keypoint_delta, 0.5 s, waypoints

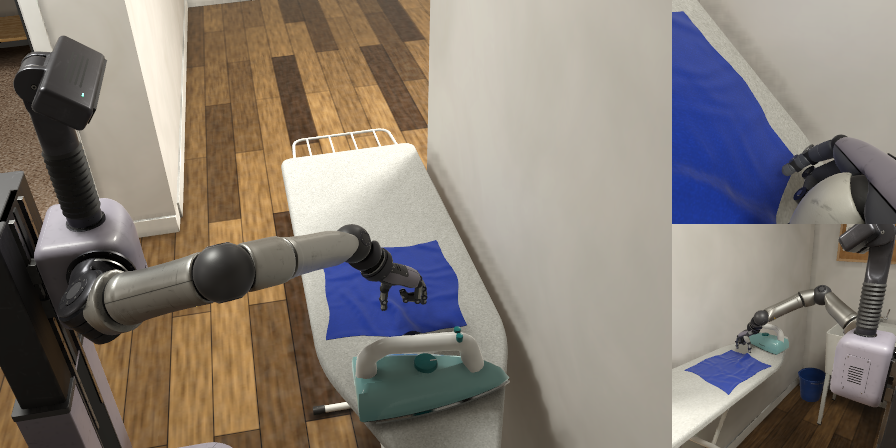R 77 958 1025, 1 100 0, 99 -1 15, 45, tips 13 0 105, 12 78 105, 5 36 63, -8 34 55. Camera 1892, -4 59 80, 100 6 0

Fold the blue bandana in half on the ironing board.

R583493496526499508471500495t500520500i500483500m500500500r500499501
